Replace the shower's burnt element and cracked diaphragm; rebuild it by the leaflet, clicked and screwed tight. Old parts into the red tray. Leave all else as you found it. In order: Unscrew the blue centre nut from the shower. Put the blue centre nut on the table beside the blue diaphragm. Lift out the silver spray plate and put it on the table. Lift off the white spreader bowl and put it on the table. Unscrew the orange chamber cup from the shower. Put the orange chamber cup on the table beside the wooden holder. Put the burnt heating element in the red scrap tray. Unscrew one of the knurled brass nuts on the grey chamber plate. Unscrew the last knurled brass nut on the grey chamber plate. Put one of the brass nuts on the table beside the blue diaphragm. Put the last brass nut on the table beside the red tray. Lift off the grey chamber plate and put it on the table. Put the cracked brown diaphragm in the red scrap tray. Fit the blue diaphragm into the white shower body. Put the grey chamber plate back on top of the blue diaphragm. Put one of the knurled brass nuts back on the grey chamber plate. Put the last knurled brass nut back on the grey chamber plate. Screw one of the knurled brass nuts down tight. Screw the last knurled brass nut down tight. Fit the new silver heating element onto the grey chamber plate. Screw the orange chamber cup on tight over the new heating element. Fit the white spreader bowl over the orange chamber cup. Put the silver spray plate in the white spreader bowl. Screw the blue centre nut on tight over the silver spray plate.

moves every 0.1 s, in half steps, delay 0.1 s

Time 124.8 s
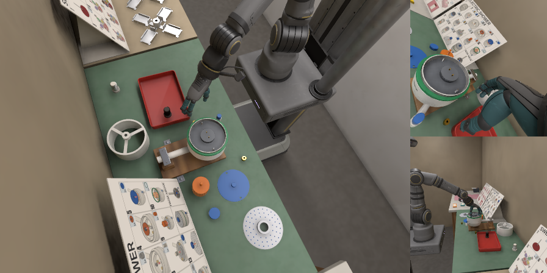C567 R500657342499600500432500426060t513503605i520575606m505576605e567580413

R527436435500412498500e431516517
R528474429500404498500e405522499
R528524427500402498500e381536486
R528566429498406500500
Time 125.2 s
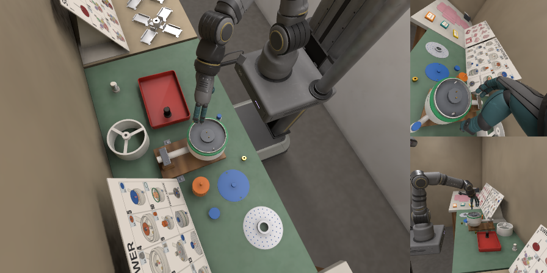C567 R505646331500600500480500402060t513503605i520575606m505576605e557583417

R523594447500428500500
R517598466500454500500
R508578485500480500500
R503556494
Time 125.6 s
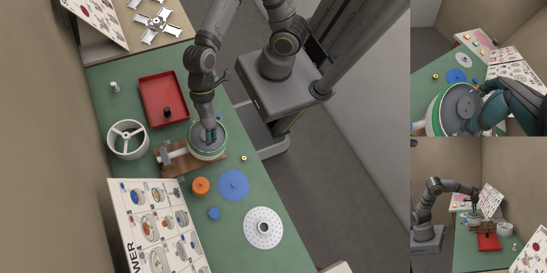C567 R508662322500600500521500402060t513503605i520575606m505576605e536592414

R500532498
hold
hold
R500500502
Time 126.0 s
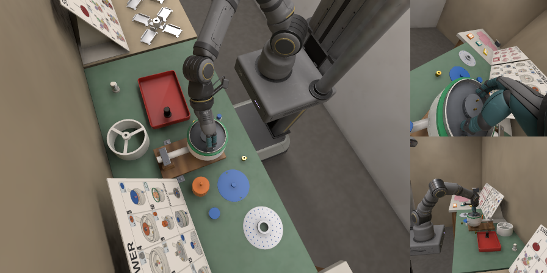C567 R509667321500600500522500403060t513503605i520575606m505575605e532595413

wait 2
Rm501500501e512488487
Re528474473
Re540466461
Re542468457
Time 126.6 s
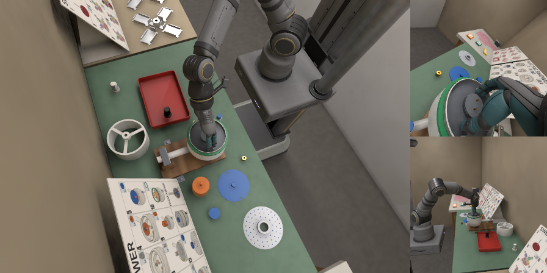C567 R509667321500600500522500402060t513503605i520575606m505576605e534593411

Re542472455
Re540476455
Re536480458
hold
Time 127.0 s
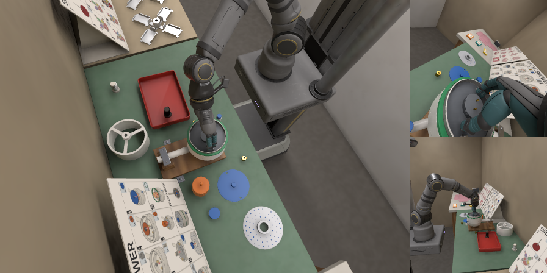C567 R509667321500600500522500402060t513503605i520575606m506576606e542588404

hold
hold
Rm500500499
hold
hold
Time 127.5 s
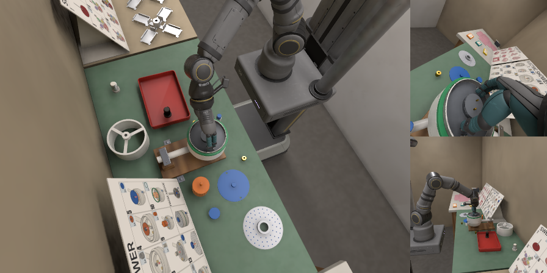C567 R509667321500600500522500402060t513503605i520575606m506576605e544586401

R500480502
R498458500500502500500
R495430495500522500500e541482508
R491416491500548500500m500500501e561474508
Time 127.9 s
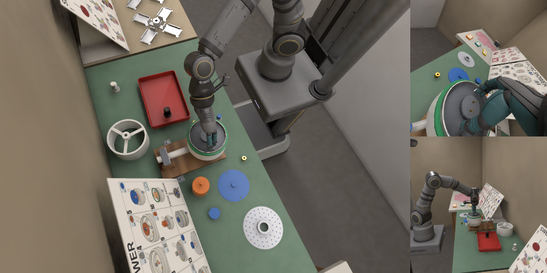C567 R509663321500600500521500402060t513503605i520575606m506576605e546585401

R487410488500576500500e587470498
R488414484500592500500e601472481
R486426482500592500500
R488440484498584500500
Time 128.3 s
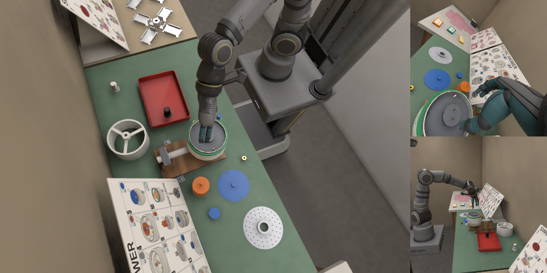C567 R507647319500600501475500403060t513503605i520575606m506576606e560580401

R487456488498566500500
R491472493498548500500
R495486495500526500500
R496494497500512500500
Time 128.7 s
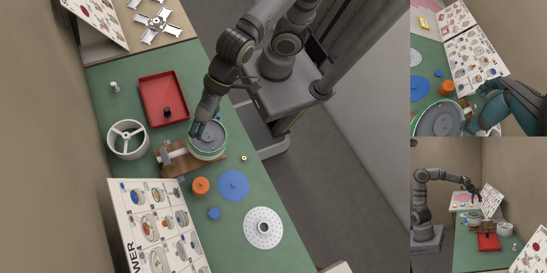C567 R505640317500600500440500420060t513503605i520575606m506576606e569579397

hold
hold
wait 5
R498502502
hold
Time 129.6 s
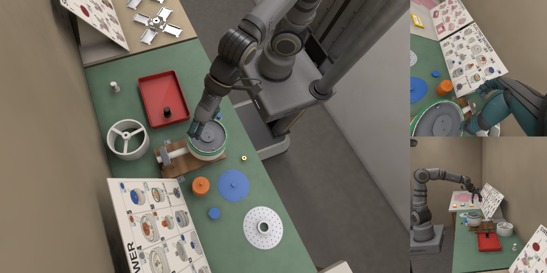C567 R505640316500600500438500422060t513503605i520575606m506576606e569579397

R498504502
hold
R500504502500500498500e501502496
Re501502496
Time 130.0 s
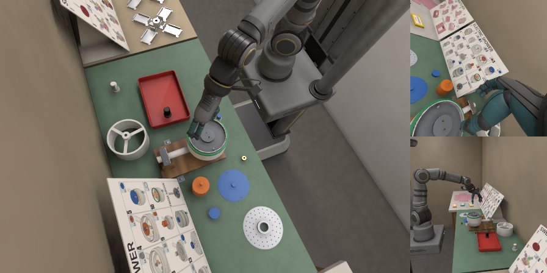C567 R505640317500600500438500422060t513503605i520575606m506576606e569579397

R498502502e499502496
Re496500499
R498502500
Re496500499
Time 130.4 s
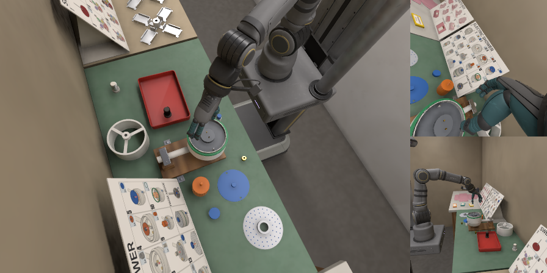C567 R505641317501600500438501422060t513503605i520575606m506576606e569580397

hold
hold
R498498502
R498496502
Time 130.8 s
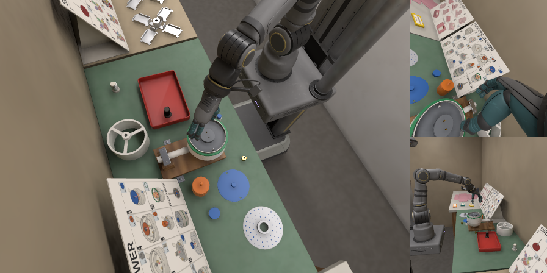C567 R505641316501600500438501422060t513503605i520575606m506576606e569579397

hold
R500496502
R500496502
hold
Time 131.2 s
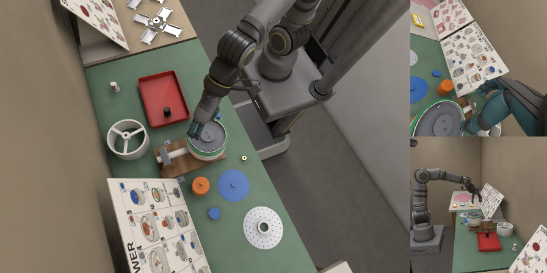C567 R505640317501600500438501422060t513503605i520575606m506576606e569579397

R498496500e504500497
Re504500497
R500496500e504500499
Re502500502
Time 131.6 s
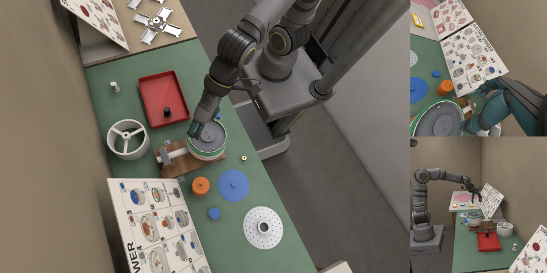C567 R505640316501600500438501422060t513503605i520575606m506576606e568579398

R497498504500500502500
R498498502
hold
hold
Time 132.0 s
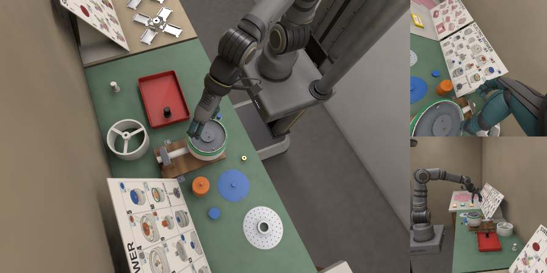C567 R505640317500600500438500422060t513503605i520575606m506576606e568579398

hold
R501508504500486498500
R505518509500468498500
R508536513500444498500
R510550517500428500500
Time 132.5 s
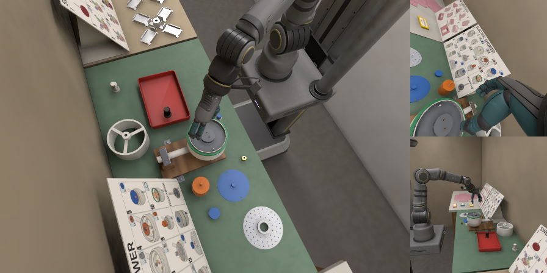C567 R505641317500600501444501417060t513503605i520575606m506576606e568579398

R512566518500410500500
R512578518498402500500
R510584513496412499500
R507584511496434499500
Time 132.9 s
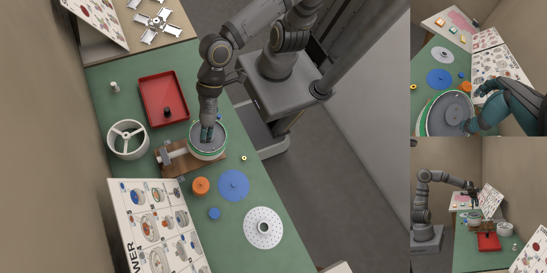C567 R508652320500600502492502400060t513503605i520575606m506576606e569581387

R503572508498462500500
R501558504
R500534502
R500516502
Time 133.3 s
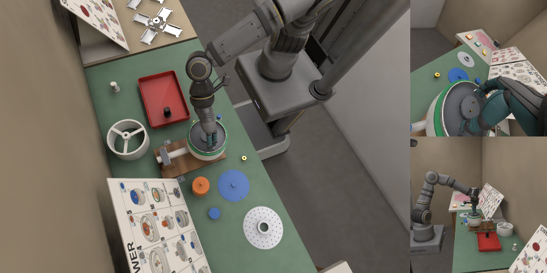C567 R509665321500600500522500402060t513503605i520575606m506576606e564586377

hold
hold
Rt500501500i500499500m499498500
Rt500504500i500496500m500495500
hold
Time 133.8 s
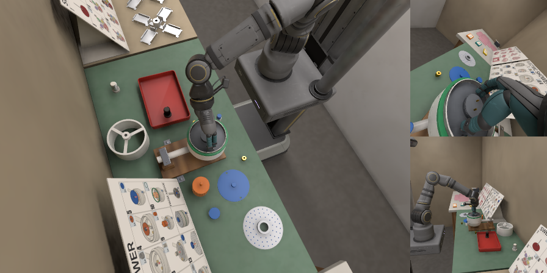C567 R509667321500600499522499402059t513503605i520575606m506576605e563586376

Rt500504500i500496500m500495500
Rt500504500i500496500m500495500
Rt500504500i500496500m500495500
Rt500504500i500495500m500495500
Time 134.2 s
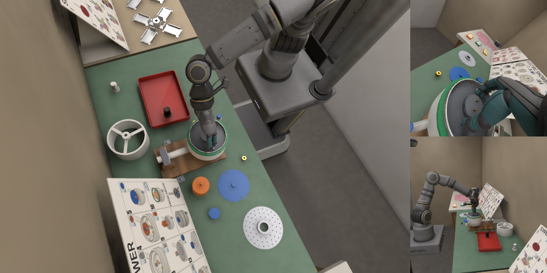C567 R509667321500600499522499402049t513508605i520570606m506571605e563586376

Rt500504500i500495500m500495500
Rt500499500i500495500m500495500
Ri500495500m500495500
Ri500495500m500495500
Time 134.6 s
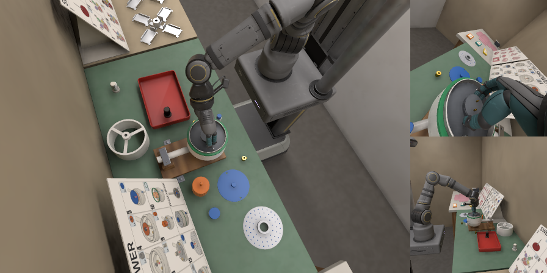C567 R509667321500600500522500402043t513509605i520565606m506565605e563586376

Ri500494500m499500500
Rt500504500i500498500m500499500
Rt500512499i500495499m500495499
Rt501520497i499491498m500491498
Rt501521496i499489497m500490497
Rt501522496i499487497m499488497
R498488502e506500499
R498470502t502521496
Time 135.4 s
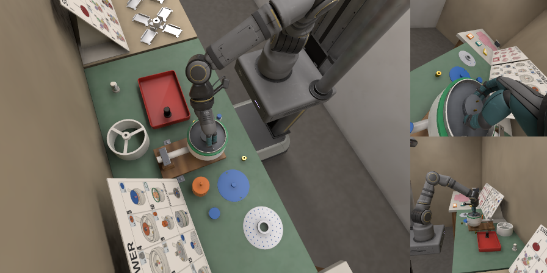C567 R509667321500600500522500402038t513512605i520562605m505563605e563586376

R498440502
R499416504
R501410524
R502418549
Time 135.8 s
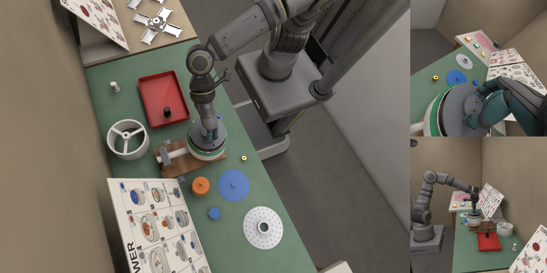C567 R509657322500600500522500402038t513512605i521562605m505562605e565584379

R502442587500502498500
R503470615500504498500
R504504634
R504532636500504500500
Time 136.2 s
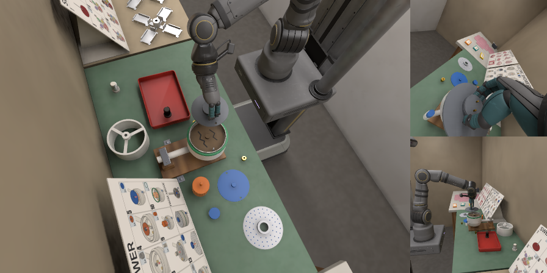C567 R509647337500600500520500402038t514511605i521561605m505562605e567580396

R505564624502504500500e503506597
R506586608502504500500
R505588579
R501574551
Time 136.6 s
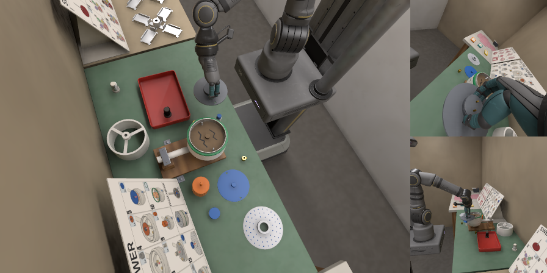C567 R511659359500600499518500402038t514511605i521561605m505562605e567580415

R500564530
R501558522502500498500
R501562520e496504348
R498582518500502502500t500522496m501490497e476526321
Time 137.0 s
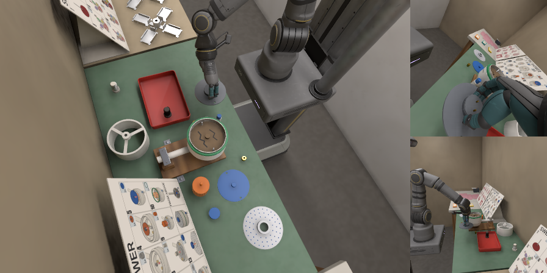C567 R511671365501600500518500402038t514511605i521561605m505562605e566580407

R496606514500502502500e447546339
R496612512e431554386
R499596506
R500568502
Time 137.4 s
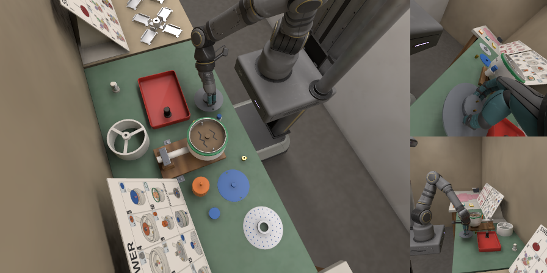C567 R511689367500600500517500401038t513511605i521561605m506562605e558586379

R500544500
R500522502
hold
hold
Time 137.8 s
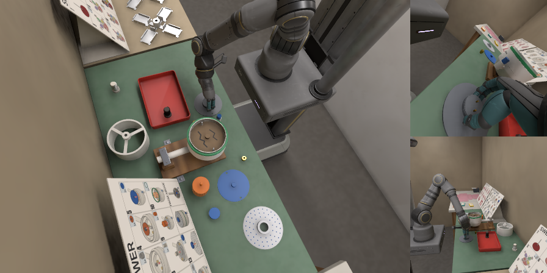C567 R511696367500600500517500401038t513511605i521561605m506562605e552591373

Rt501521496i498490498m499490497
R500502500t501510499i499495499m499495499
Rt500499500i501500500m501500500
Ri500501500m501501500
Rt500499500i500502500m500502500
R500500502t500499500i500503500m500503500
Rt500497500i500504500m500504500
Rt500492500i500512500m500511500
R500498500t500491500i499514500m500513500
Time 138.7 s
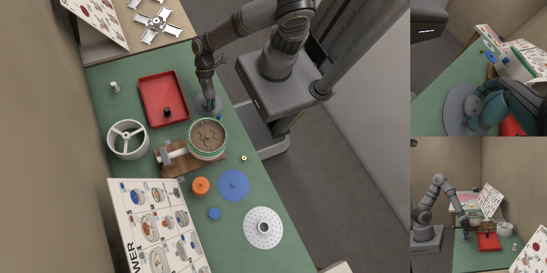C567 R511696367500600500517500401043t513509605i521564605m506565605e552591373

R500484500i499513500m499512500
R500464500t500500499i499505500
R498432498t500503500i500498500m499500500e545464542
R499410494i500496500m500496500e560454565
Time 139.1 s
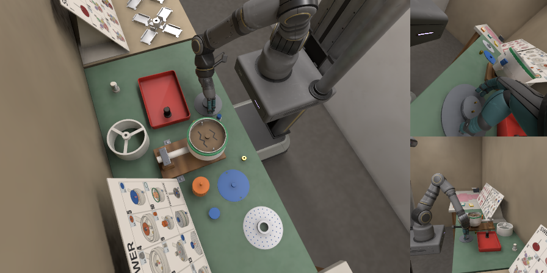C567 R511693367500600500517500401065t513501605i520579605m505579605e554589375

R498408488t500502500
R498420484i500498500
R498430482500498498500
R499434478m500499500
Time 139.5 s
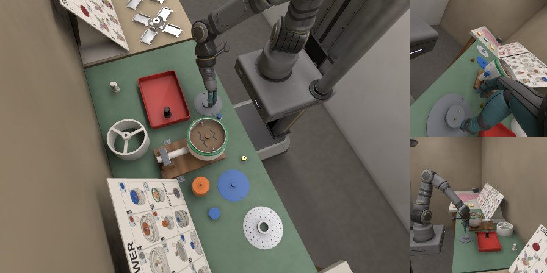C567 R511678365499600500517500401058t513504604i520575605m505575605e564582388

R497422459e503492642
R494408437498498500500e500502603
R492406408e504502519
R495422388500496500500
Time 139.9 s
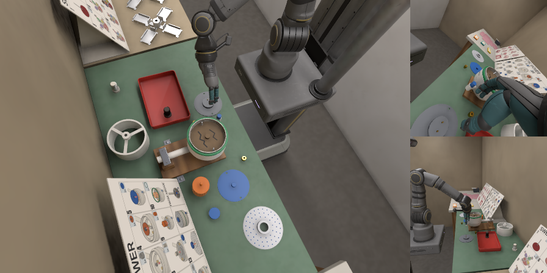C567 R510664359500600500518500402057t513504604i520574605m505574605e566580410

R495452372
R494478368500494500500
R494508378
R494530396498496500500
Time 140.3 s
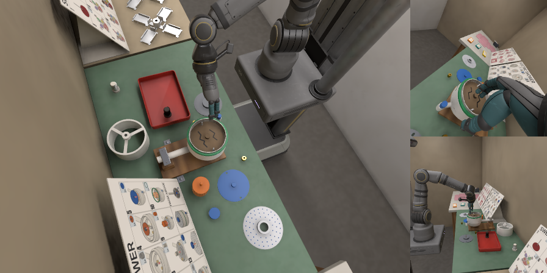C567 R509653337500600501521501402057t513504604i520574605m505574605e567580395

R495544431e496530413
R495546459
R498532484
R499516496
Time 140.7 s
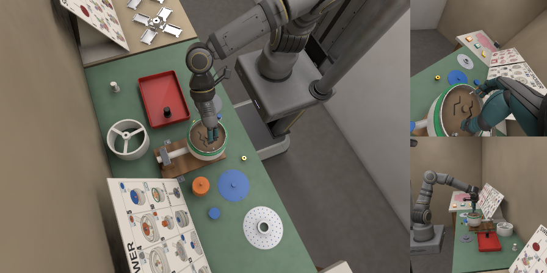C567 R509659322500600501523501403057t513504604i520574605m505574605e567585377

R498504502
hold
hold
R498510502t500505500i500495500m500495500
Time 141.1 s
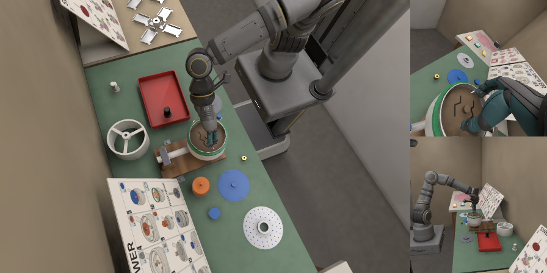C567 R509662321500600500522500403057t513504604i520574605m505574605e566586375

R498522502t500511500i500489500m500489500
R498530502t500512500i500488500m500488500
R498530502t500503500i500499500m500499500
R498524502t500509499i500496499m500497499
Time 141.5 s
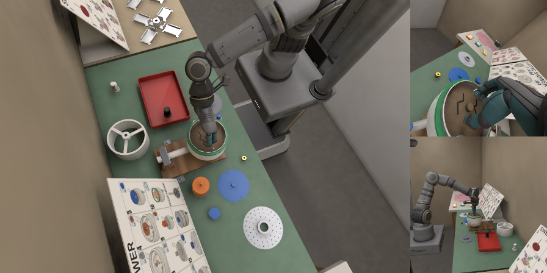C567 R509665321500600500522500402037t513514604i520563605m505564605e566587374

R500518502500498500500t500502500i500497500m500497500
R500510500t500501500i500498500m500498500
Rt500506499i500496500m500497500
Rt501515497i499493499m500493498
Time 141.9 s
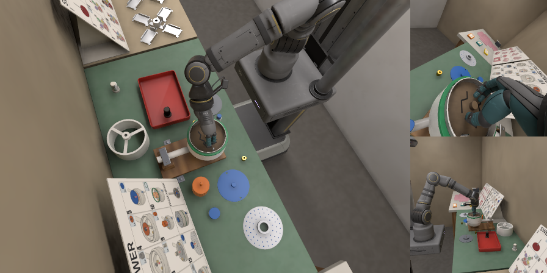C567 R509668321500600500523500403032t513517604i520561605m505562605e565588373

Rt502520495i499490498m500490497
Rt500495501i500501500m500501501
Rt499488502i501506501
Rt499491502i501502501m500501502
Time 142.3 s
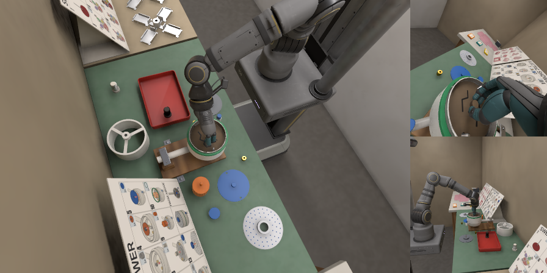C567 R509669322500600500523500403018t513526603i519556604m505557604e565588372

Ri500498501m500496501
hold
Ri500495500m500495500
Ri500494500m500495500
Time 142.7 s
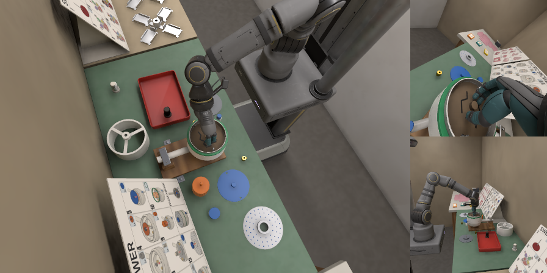C567 R509668321500600500523500403024t513519604i520557606m505555605e565588372

Ri500494500m500495500
Ri500494500m500495500
Ri500494500m500495500
Ri500493500m500495500
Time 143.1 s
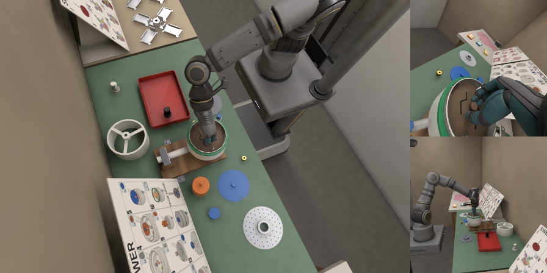C567 R509668321500600500523500403018t513519604i520550606m505549606e565588372

Ri500493499m500499499
Rt500504500i499497499m500498499
Rt501510498i498495497m500495497
Rt501516496i498493496m500492496
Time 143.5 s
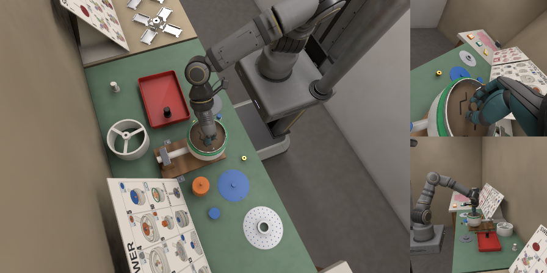C567 R509668321500600500523500403013t513521604i520547606m505547605e565588372

Rt501515495i498492496m499492496
R497498506t501514496i498491497m499491496
R497480506
R497458504
R497428504t501512496
